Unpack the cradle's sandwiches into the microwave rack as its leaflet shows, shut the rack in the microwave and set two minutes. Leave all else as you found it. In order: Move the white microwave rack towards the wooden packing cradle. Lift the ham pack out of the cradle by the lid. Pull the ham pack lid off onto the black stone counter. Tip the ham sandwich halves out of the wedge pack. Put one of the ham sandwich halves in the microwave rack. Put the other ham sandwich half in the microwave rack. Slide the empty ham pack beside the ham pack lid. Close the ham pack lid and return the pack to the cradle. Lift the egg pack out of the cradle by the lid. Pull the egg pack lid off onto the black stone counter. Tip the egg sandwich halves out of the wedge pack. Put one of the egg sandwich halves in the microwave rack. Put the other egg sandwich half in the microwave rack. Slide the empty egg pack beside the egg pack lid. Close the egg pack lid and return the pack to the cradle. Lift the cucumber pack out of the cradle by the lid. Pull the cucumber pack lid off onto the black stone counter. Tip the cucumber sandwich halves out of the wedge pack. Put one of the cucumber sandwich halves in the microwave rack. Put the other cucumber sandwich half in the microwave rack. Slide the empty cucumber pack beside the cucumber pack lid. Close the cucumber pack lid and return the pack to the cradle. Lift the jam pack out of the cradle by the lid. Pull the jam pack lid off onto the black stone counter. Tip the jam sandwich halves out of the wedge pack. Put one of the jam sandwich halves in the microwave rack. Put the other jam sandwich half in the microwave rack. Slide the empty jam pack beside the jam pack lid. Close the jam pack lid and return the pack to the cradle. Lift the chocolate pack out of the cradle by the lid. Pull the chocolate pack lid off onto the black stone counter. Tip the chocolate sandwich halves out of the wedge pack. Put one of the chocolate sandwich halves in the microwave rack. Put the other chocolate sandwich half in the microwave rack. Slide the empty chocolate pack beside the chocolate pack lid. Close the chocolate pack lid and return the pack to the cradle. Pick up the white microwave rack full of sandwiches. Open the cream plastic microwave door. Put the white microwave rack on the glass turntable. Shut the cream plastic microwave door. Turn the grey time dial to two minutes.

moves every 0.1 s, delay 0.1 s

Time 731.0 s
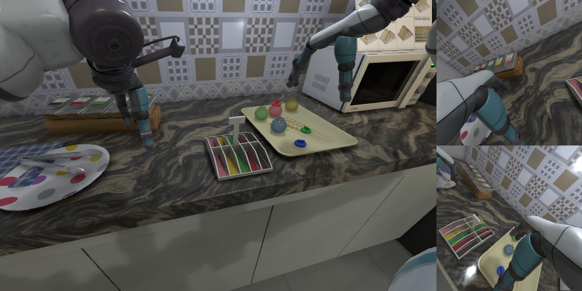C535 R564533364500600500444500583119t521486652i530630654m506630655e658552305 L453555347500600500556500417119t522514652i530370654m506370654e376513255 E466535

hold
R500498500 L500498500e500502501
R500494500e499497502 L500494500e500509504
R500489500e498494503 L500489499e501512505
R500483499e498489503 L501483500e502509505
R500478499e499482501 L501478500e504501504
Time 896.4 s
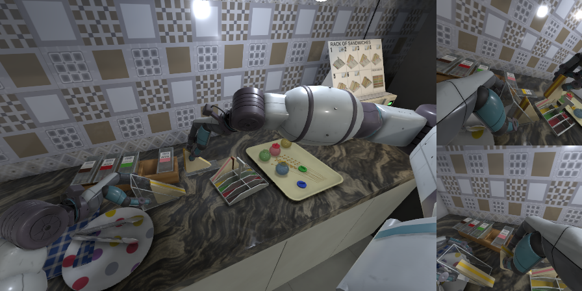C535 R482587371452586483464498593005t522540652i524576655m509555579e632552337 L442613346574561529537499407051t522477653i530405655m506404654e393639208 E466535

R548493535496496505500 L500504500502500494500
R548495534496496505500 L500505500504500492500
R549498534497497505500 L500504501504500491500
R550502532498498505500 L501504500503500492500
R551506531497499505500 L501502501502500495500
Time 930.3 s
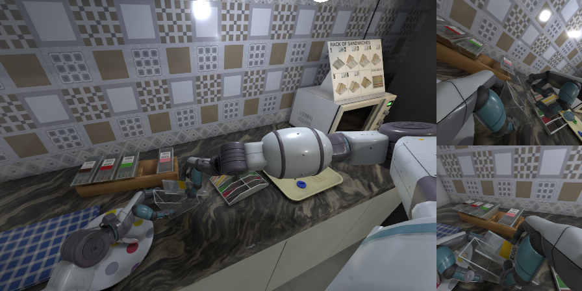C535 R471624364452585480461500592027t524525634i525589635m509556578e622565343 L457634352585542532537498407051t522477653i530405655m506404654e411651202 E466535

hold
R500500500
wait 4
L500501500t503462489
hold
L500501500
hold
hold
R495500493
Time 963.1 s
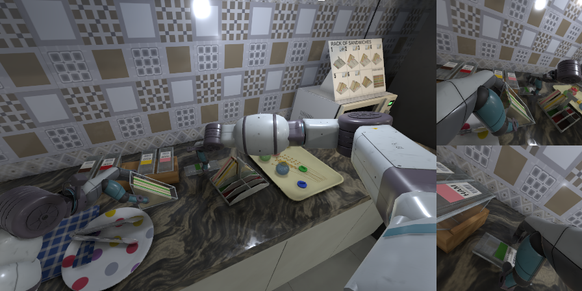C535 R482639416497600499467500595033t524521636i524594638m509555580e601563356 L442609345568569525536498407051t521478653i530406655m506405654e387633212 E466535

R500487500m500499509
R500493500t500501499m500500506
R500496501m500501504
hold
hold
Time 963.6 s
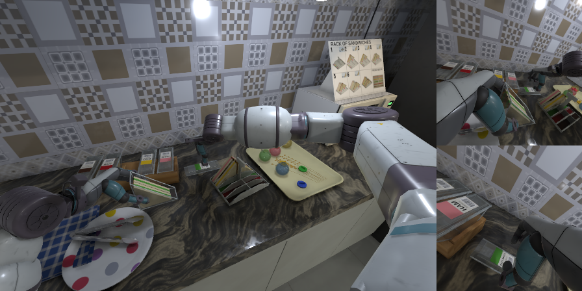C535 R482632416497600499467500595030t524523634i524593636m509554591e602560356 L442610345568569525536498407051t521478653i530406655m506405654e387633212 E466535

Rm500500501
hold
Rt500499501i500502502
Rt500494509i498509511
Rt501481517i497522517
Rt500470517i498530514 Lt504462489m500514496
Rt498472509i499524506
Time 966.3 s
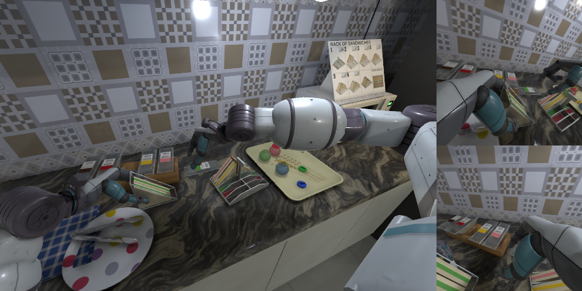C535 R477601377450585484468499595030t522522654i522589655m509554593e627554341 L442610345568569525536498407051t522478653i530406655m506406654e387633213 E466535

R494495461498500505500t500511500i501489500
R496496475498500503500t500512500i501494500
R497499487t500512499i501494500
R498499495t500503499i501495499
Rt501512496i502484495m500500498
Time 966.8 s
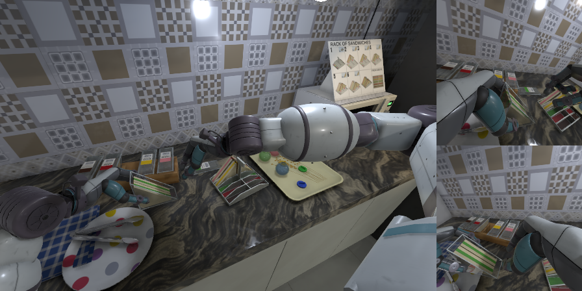C535 R474598360444581482469500595007t522538654i524576655m509554593e629553340 L442610345568569525536498407051t522478653i530406655m506406654e387633213 E466535

Rt500502500i500499500m499500500
Rm500500501
Rt499499502
Rt500507498i501493498m500500499
Rt502519494i503481493m500499496
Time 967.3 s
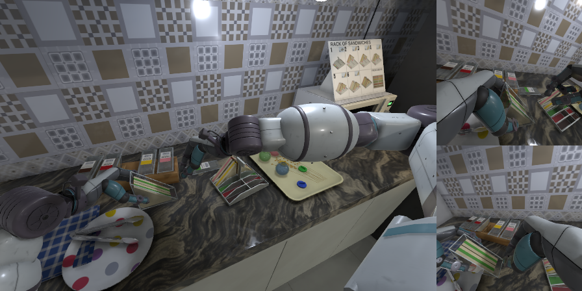C535 R474598359444581481468500595000t522542653i524572655m509554593e628553340 L442610345568569525536498407051t522478653i530406655m506406654e387633213 E466535

Rt500499500i500502500m499500500
Rm500500502
R498503498499500502500
R494509496498500506500
R491513495497500508500 L501496500498500504500
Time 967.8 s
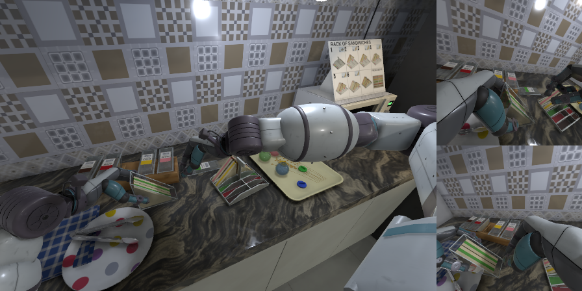C535 R473598359444580481468500595000t522544653i524572654m508554593e629553340 L442610345568569525536498407051t522478653i530406655m506406654e387633213 E466535

R490513495496500508500 L501488500496500510500
R492510496497501507500 L502480501494500515500
R495507498498501504500 L503480501493500517500
R498504499499500502500 L503480502492500517500
L504480502492500517500
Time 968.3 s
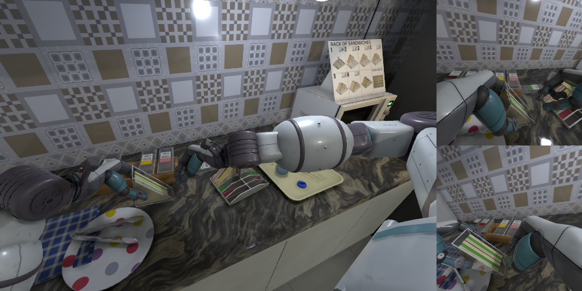C535 R469604357435572478469501595000t521543653i524572654m508554593e628557340 L442604345554582519537498407051t522478653i530406655m506406654e382625223 E466535

R501500500 L506479503492500517500
L507480503493500518500
L506484502494500514500
L503492501497500508500
hold
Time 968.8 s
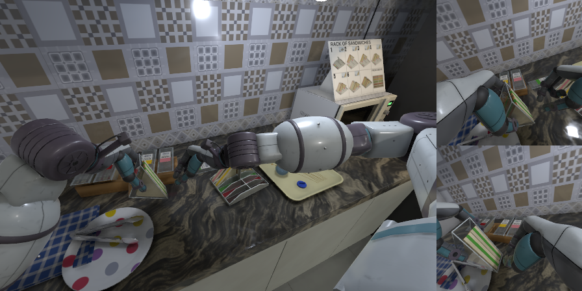C535 R469604357434572477468501595000t521543653i524572654m508554593e628557340 L443595346529595509538497408051t522478653i530406655m506406654e379609242 E466535

L499500500500501500500
R499499499501500498500 L498503499501501496500
R499499500502500496500 L496510498504500490500
R498499500503500494500 L494516497506500485500
R497499499503500492500i500500501 L493518497507500484500
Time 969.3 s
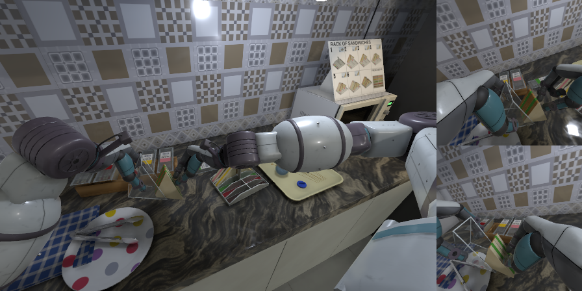C535 R469604357436574478469501595000t521543653i524572654m508554593e627557341 L443597346532594510537497407051t522478653i530406655m506406654e379611240 E466535

R497499498503500492500 L494517497507500484500
R498499499503500492500 L496518498507500483500
R499499500503500492500 L497518499507500483500
R499499499503500492500t500501501 L498519499507500484500
R498499499503500492500t500501500 L499519500507499484500
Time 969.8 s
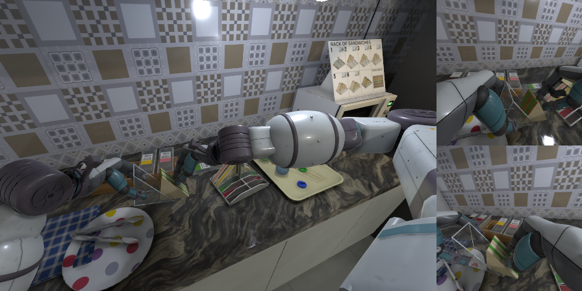C535 R469604357447583482469500595000t521543653i524572655m508554593e622557345 L442605345557580519536497407051t522478653i530406655m506406654e383626222 E466535

R498499499504500492500 L500519500507499483500
R499499499503499493500e489496508 L501515500506500486500
R501498500
R501497501
hold
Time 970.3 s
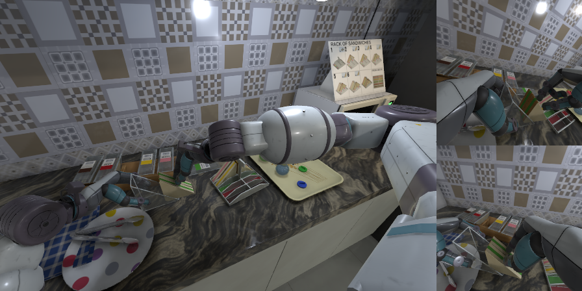C535 R469603356457589486468499595000t521544653i524573655m508554593e617556349 L443612346573563526535498407051t522478653i530406655m506406654e390636209 E466535

hold
R500500500
hold
hold
hold
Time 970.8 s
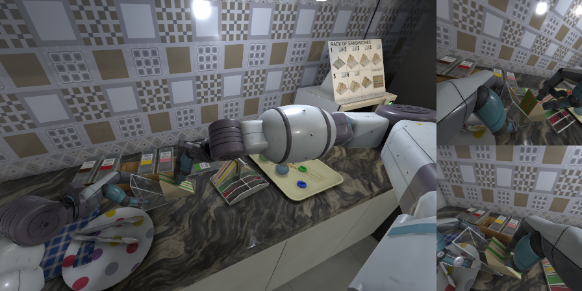C535 R469603357457589486468499595000t521544653i524573655m508554593e617556349 L443612346573563526536498407051t522478653i530406655m506406654e390636209 E466535

R499500503500501500500t500498500i500501499
R498500505500502500500t500495500i499505499
R497501506500502500500t500492500i499508499 L499500500
R497501506500502500500t500489500i498511500
R498501506500502500500t500490500i499510500
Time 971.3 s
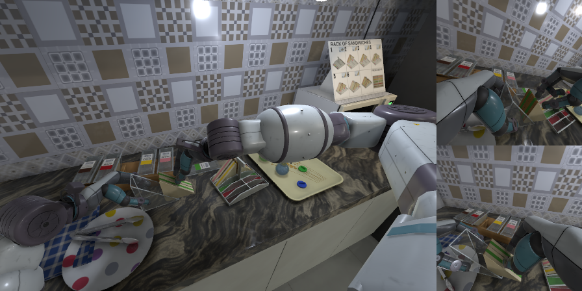C535 R468603358456589487470499595007t521538653i524578654m508554593e616556349 L442612346573563526536498407051t522478653i530406655m506406654e390636209 E466535

R498500504
R495500500
R490500497
R486500495
R485500495
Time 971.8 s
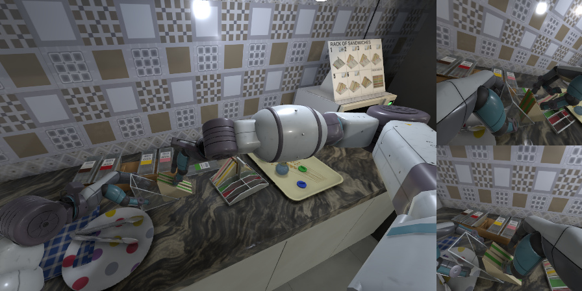C535 R465603359456589487472500596019t521530653i523586654m508554593e613557351 L442612346573563526536498407051t522478653i530406655m506406654e390636209 E466535

R486500495
R488500495
hold
R499500499
R502500500
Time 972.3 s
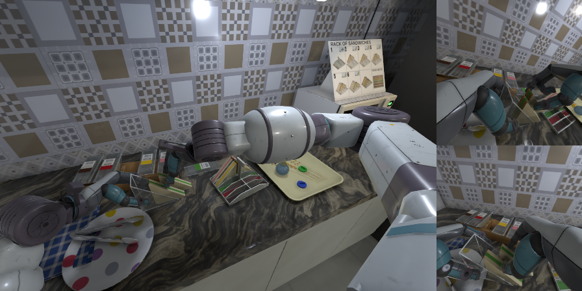C535 R459603357456589488472499596020t521530653i523586654m508554593e606559354 L442612346573563526536498407051t522478653i530406655m506406654e390636209 E466535

hold
hold
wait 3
Rt500503500i500498500
Rt500505500i500497500
hold
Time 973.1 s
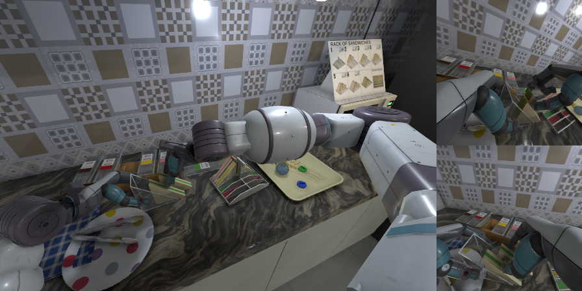C535 R460603357456589488472499596018t521531653i523585654m508554593e606559354 L442612346573563526536498407051t522478653i530406655m506406654e390636209 E466535

Rt500504500i500497500
Rt500503500i500497500
Rt500503500i500497500
Rt500503500i500497500
Rt500503500i500497500
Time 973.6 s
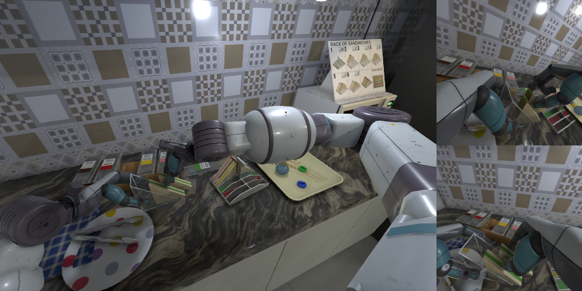C535 R460603357456589488472499596010t521537653i523581654m508554593e606559354 L442612346573563526536498407051t522478653i530406655m506406654e390636209 E466535

Rt500499500i500497500
Rt500500499i500499500
Rt500504499i500497499m500500498
Rt501508498i501495498m500499496
hold
Rm500500496
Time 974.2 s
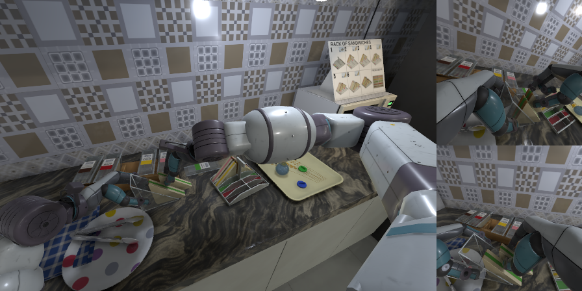C535 R460603357456589488472499596008t521539653i523579654m509554592e606559354 L442612346573563526536498407051t522478653i530406655m506406654e390636209 E466535

Rm500500496
Rm500500496 Lt502462490
Rm500500496
hold
R501497500m500500496
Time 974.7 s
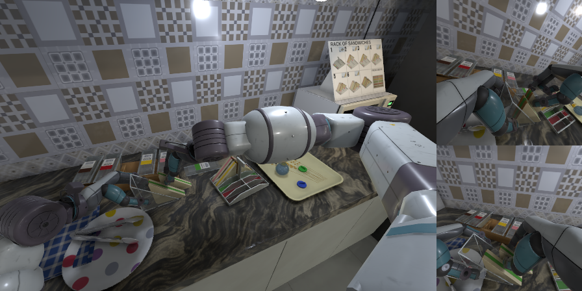C535 R460603357456589488472499596005t522540652i524578654m509554585e606559354 L442612346573563526536498407051t521478653i530406655m506406654e390636209 E466535

R503492501e503492499
R508483503m500500496
R513473505
R521470509499500500500
R531471514499498502500m500502499
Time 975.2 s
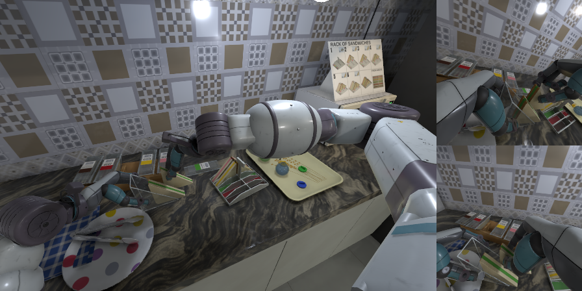C535 R463597358456589488472499596005t522540652i524578654m509554580e610556353 L442612346573563526536498407051t521478653i530407655m506406654e390636209 E466535

R541479520498497504500
R549486524498495505500
R552491526497494506500
R553493527497494507500
R553494528497494507500 L500501500501499498500
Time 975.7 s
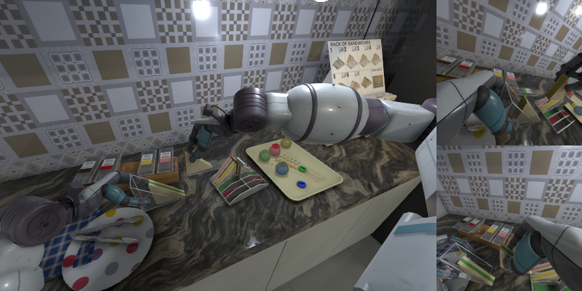C535 R483587368452586482466500594006t522540652i524578654m509556579e633549336 L442612346573563526536498407051t521478653i530407655m506406654e390636209 E466535

R553494528498494506500 L500503500503499495500
R553496528498495506500 L500504500503500492500
R552498529497497506500e526492466 L500504500503501492500
R552503530497498506500e520495470 L501504500503500493500e505506492
R551506530497499505500e516497475
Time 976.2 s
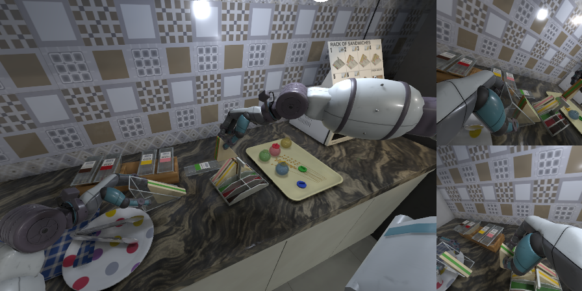C535 R510584381445579474457500590006t522540652i524578654m509556579e652542315 L443613346578555529536498407051t521478653i530407655m506406654e393639206 E466535

R551508530497499504500 L500501500501500498500t504461490
R550509529497500504500
R542518525498500504500 L499501500500500499500
R528531516498500504500
R512538507
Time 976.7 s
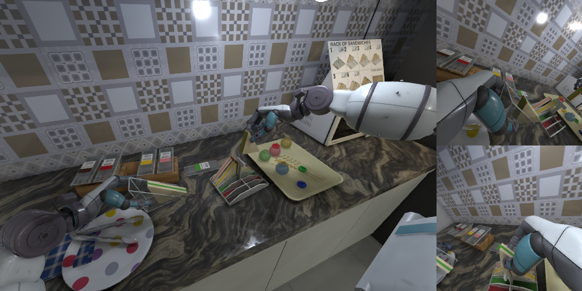C535 R535589396439573470456500590006t522540652i524578654m509556579e657541305 L443614346580551530536499407051t521478653i530407655m506406654e394640204 E466535

R501535501499500501500
R496524498
R497513498
R498505498
hold
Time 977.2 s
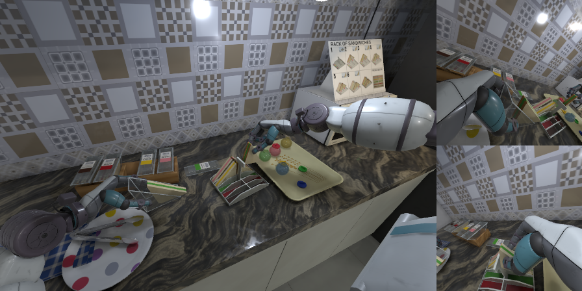C535 R537603397437571469456500590006t522540652i524578654m509556579e657542307 L443614346580551530536498407051t521478653i530407655m506406654e394640204 E466535

hold
R500500500
hold
hold
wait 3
R500512500499501503500
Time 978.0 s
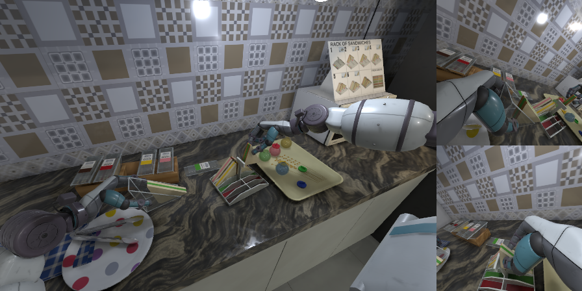C535 R537603397437571469456500590006t522540652i524578654m509556579e657542307 L443613346580551530536498407051t521478653i530407655m506406654e394640204 E466535

R501525499497501505500
R502534499496501506500
R502534501496500506500
R502529501498500505500
R501520500
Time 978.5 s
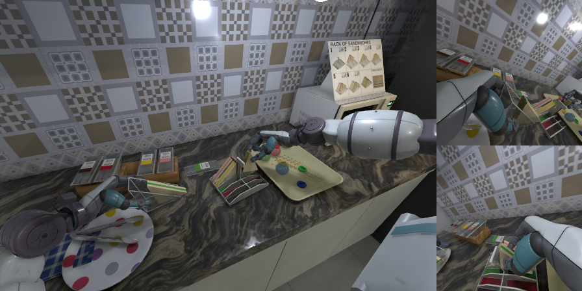C535 R537615396432565466457501590006t522540652i524578654m509556579e655544310 L443613346580551530536498407051t521478653i530407655m506406654e394640204 E466535

R499512499501500498500
R497508498502500495500
R497505497503500494500 L500500500
R497503498504500494500
R497503498504500494500
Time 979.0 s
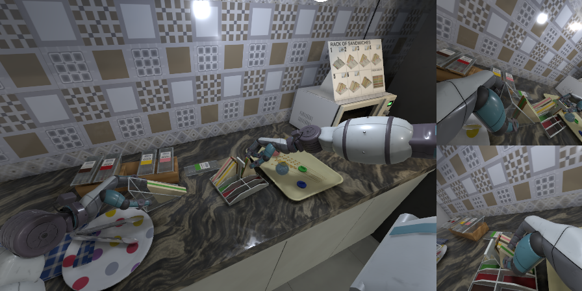C535 R536622396433567467457501590006t522540652i524578654m509556579e654545312 L443613346580551530536498407051t521478653i530407655m506406654e394640204 E466535

R496502498504500494500
R497502498503500495500
R498500499502500496500
R499500499502500497500
R499500499
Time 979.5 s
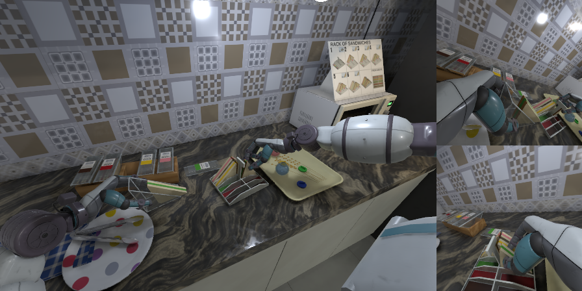C535 R535623396440575471457500590006t522540652i524578654m509556579e654544312 L443614346580551530536498407051t521478653i530407655m506406654e394640204 E466535

R500501499501500499500
R500500500
hold
hold
hold
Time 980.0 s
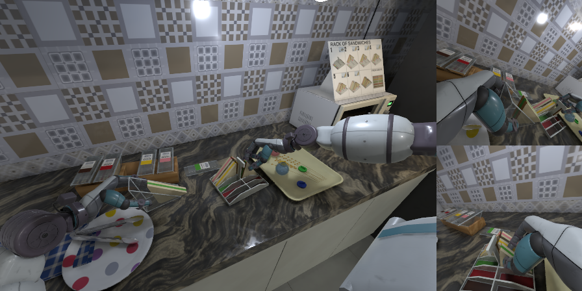C535 R535623395441576472457499590006t522540652i524578654m509556579e654543312 L443614346580551530536498407051t521478653i530407655m506406654e394640204 E466535

hold
hold
R500500499
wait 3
Rt500502500i500498500
Rt501500500i500499500
Rt500499500i500501500
hold
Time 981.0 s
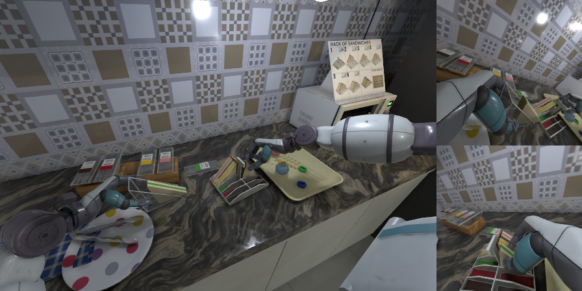C535 R535624395441576472457499590007t522540652i523579654m509556579e654543312 L443614346580551530536498407051t521478653i530407655m506406654e394640204 E466535

Rt500499500i500501500
Rt500499500i500501500
Rt500494500i499505500m500500501
Rt500492500i499507500m500499506 Lt505461489m501513497
Rt500492501m500500507
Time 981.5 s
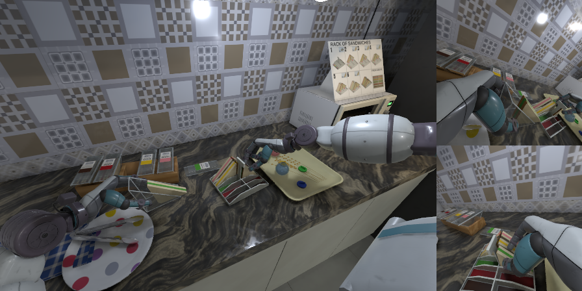C535 R535623395441576472457499590013t522536652i523583654m509556580e654543312 L443614346580551530536498407051t521478653i530407655m506406654e394640204 E466535

Rm500500507
R502496502i500501501m500500507
R508489504t500499500m500500503
R509478505m500500503e506500491
R505466502m500500502
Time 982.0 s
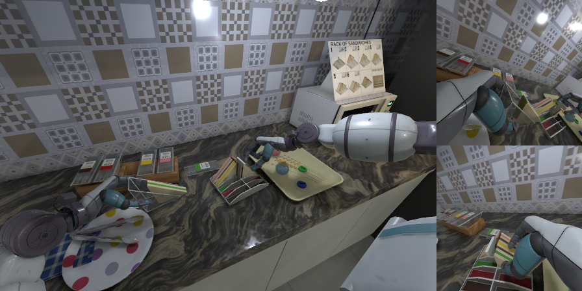C535 R537621396441576472457499590022t521529653i523588655m509555589e655543311 L443614346580551530536498407051t522478653i530407655m506406654e394640204 E466535

R493459496500500501500
R482460488499501501500m500500502
R471469480498502503500
R463482474497503504500
R459493470497503505500
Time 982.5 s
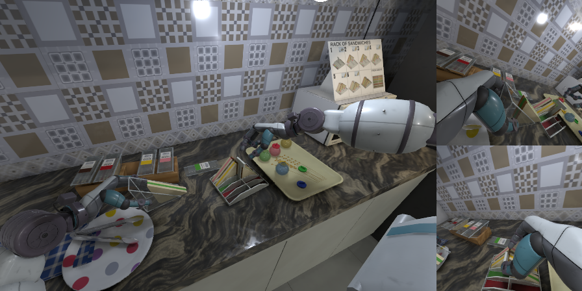C535 R529603391439574473459499591022t521529653i523587655m509555592e657541307 L443614346580551530536498407051t522478653i530407655m506406654e394640204 E466535

R458498469497503506500
R458499469497503506500
R457500470497503505500
R456501470497503504500
R455503471497503504500
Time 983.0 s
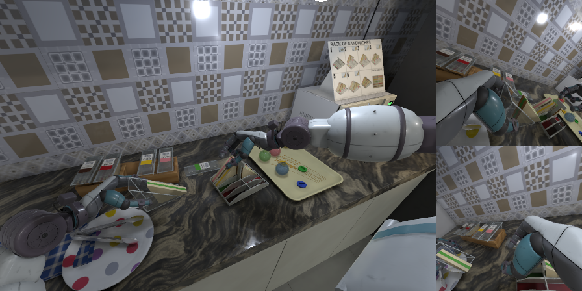C535 R507601376431567473464501593022t521529653i523587655m509555592e654542312 L443613346580551530536498407051t522478653i530407655m506406654e394640204 E466535

R456504472498503504500
R456505473498503504500
R456505472498503504500
R456505472498503504500
R461504476498502503500e474514528
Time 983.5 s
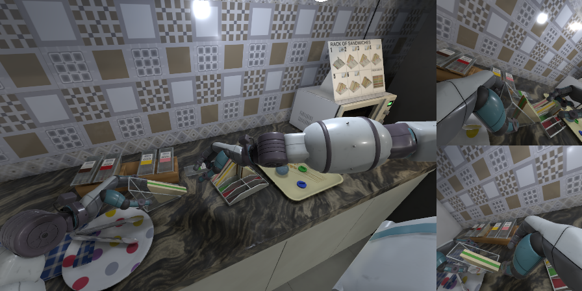C535 R484604361426561474468502595022t521529653i523587655m509555592e644548325 L443614346580551530536498407051t522478653i530407655m506406654e394640204 E466535

R471502483499502502500
R482500490499501502500
R491502493
hold
R499500499
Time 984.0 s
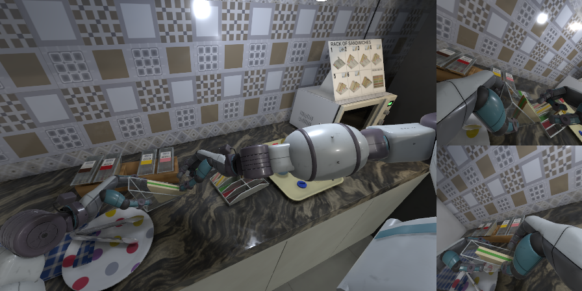C535 R473604354423558474470503595022t521529653i523587655m509555592e635554334 L443613346580551530536498407051t522478653i530407655m506406654e394640204 E466535

hold
hold
hold
hold
R497504498501503499500
R494509496503505498500
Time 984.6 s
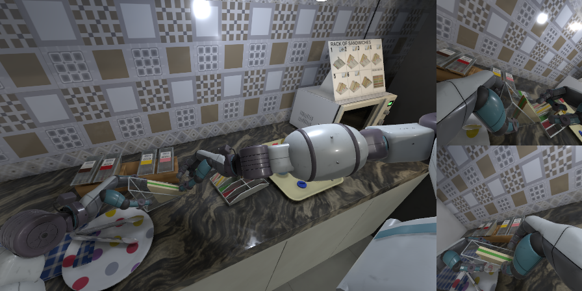C535 R472604354423558474470503595022t521529653i523587655m509555592e635554334 L443613346580551530536498407051t522478653i530407655m506406654e394640204 E466535

R492512494503505499500 L500500500
R491513496502504499500
R493511497
R495508498
R497506499
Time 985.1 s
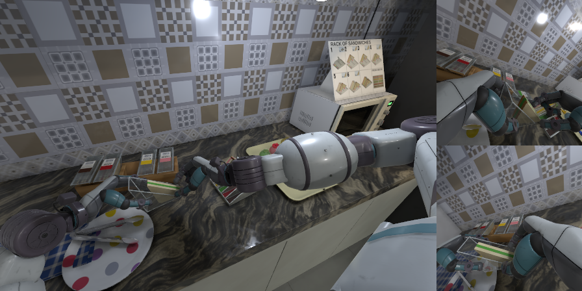C535 R469610352423561481477500597022t521529653i523587655m509555592e630559338 L443613346580551530536498407051t522478653i530407655m506406654e394640204 E466535

R497505499
R498503499
hold
hold
hold
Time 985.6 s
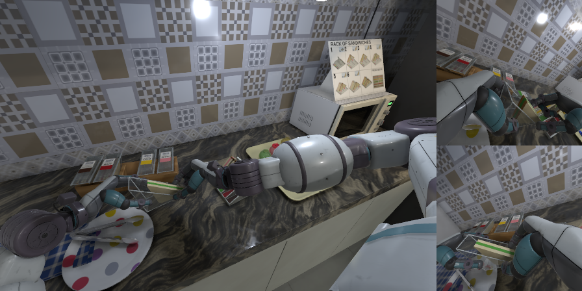C535 R468612352423561481477501597022t521529653i523587655m509555592e629560339 L443613346580551530536498407051t522478653i530407655m506406654e394640204 E466535

Rt500503500i500495500
Rt500505500i500494500
Ri501494500
Rt500504500i501494500
Rt500504500i501494500
Ri501494500
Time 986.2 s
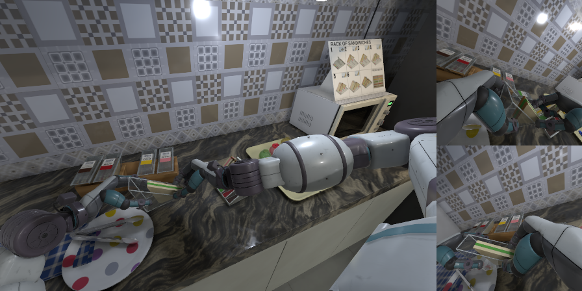C535 R468612352423561481477500597013t522534653i523580655m509555592e629560339 L443613346580551530536498407051t522478653i530407655m506406654e394640204 E466535

Rt500504500i500499500
Rt499500500i500497499
Rt500503499i500494498m500499499
Rt500506498i501490497m500499496
Rt500507498
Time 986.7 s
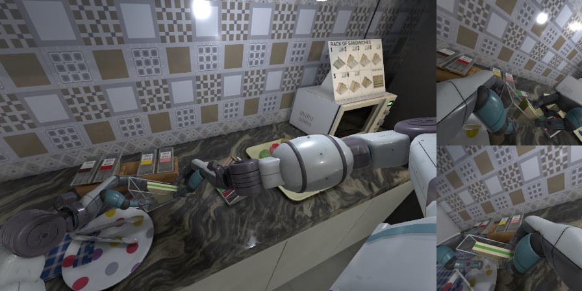C535 R468612352423561481477500597009t522536653i524577655m509554592e629560339 L443613346580551530536498407051t522478653i530407655m506406654e394640204 E466535

Rm500500496
Rm500500496
Rt501507499i501494499m500500496
Rm500500496
hold
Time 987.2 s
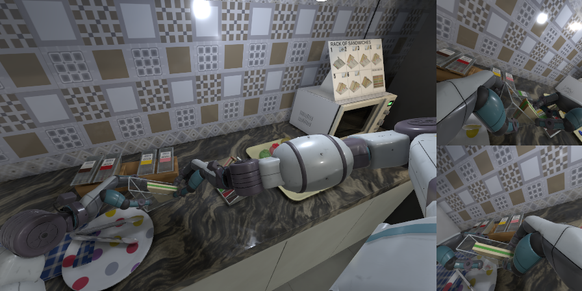C535 R468612352423561481477501597006t522538653i524575655m509554585e629560339 L443613346580551530536498407051t522478653i530407655m506406654e394640204 E466535

R501498501t500507498i501492498m500500496
R503493501
R506484502
R509474503i501493498m500501498
R512467504501500499500
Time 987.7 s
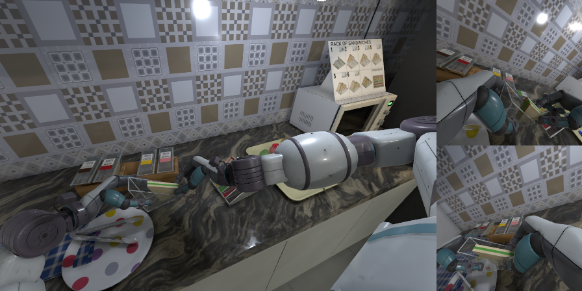C535 R469608353423561481477501597006t522538653i524574655m509554581e630558338 L443613346581551530536498407051t522478653i530407655m506406654e394640204 E466535

R515463506502499497500
R515470508503499492500 L494499500
R513481510505498487500 L483498499
R511491510507498484500 L468498499501499499500
R511494510508498483500 L455497499501499498500
